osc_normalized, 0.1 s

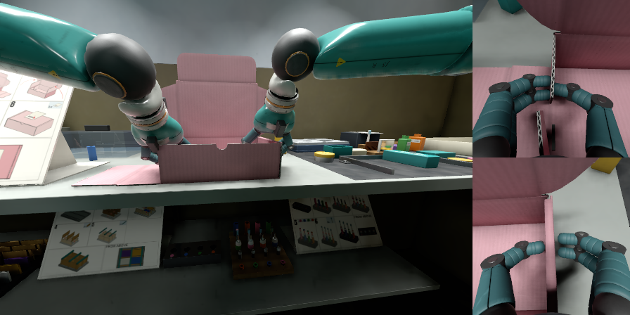R 606 -75 35, 61 8 -79, 13 -99 0, 17, tips 0 -18 128, 12 17 129, -12 17 129. L 574 160 28, 75 8 -65, 11 -99 0, 0, tips 0 8 129, 12 -7 130, -12 -7 130. Base. Head 0 12. Camera 182 0 112, 98 0 -20, 0 -100 0

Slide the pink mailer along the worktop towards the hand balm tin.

[0.000, 0.000, 0.000, 0.000, 0.000, 0.000, 0.76, 0.000, -0.006, 0.020, 0.000, 0.015, 0.020, 0.000, 0.015, 0.020, 0.000, 0.000, 0.000, 0.000, 0.000, 0.000, 1.00, 0.000, 0.000, 0.000, 0.000, 0.000, 0.000, 0.000, 0.000, 0.000, 0.000, 0.000, 0.000, 0.000, 0.000]
